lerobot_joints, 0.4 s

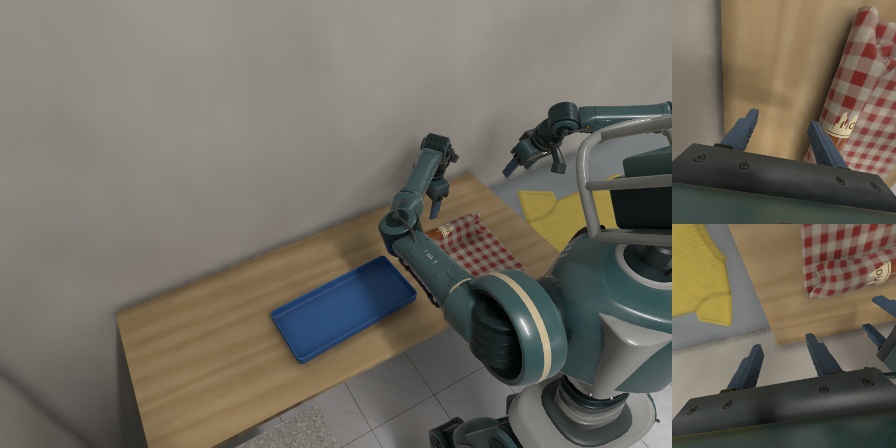R joints 112 45 -109 107 -92 70 -124, 511 -180 185, 34 4 -94, -12 99 0, 60. L joints 75 7 -74 55 -110 93 -39, 574 43 62, 0 -1 -100, -100 -9 0, 69. Torso joints 464. Base. Camera -221 606 998, 64 -24 -73, -35 -94 -1
{"right_j1.pos": 112.2, "right_j2.pos": 44.6, "right_j3.pos": -109.4, "right_j4.pos": 106.9, "right_j5.pos": -92.2, "right_j6.pos": 70.4, "right_j7.pos": -124.2, "right_grip.pos": 54, "left_j1.pos": 75.3, "left_j2.pos": 6.9, "left_j3.pos": -73.7, "left_j4.pos": 55.3, "left_j5.pos": -109.9, "left_j6.pos": 92.7, "left_j7.pos": -39.0, "left_grip.pos": 63, "t1.pos": 463.7, "forward.pos": 0.0, "left.pos": 0.0, "turn_left.pos": 0.0}

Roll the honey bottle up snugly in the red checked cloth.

{"right_j1.pos": 112.2, "right_j2.pos": 44.6, "right_j3.pos": -109.4, "right_j4.pos": 106.9, "right_j5.pos": -92.2, "right_j6.pos": 70.4, "right_j7.pos": -124.2, "right_grip.pos": 54, "left_j1.pos": 71.6, "left_j2.pos": 7.0, "left_j3.pos": -75.6, "left_j4.pos": 55.4, "left_j5.pos": -111.5, "left_j6.pos": 88.7, "left_j7.pos": -38.6, "left_grip.pos": 63, "t1.pos": 463.8, "forward.pos": -0.1, "left.pos": 0.1, "turn_left.pos": 0.0}
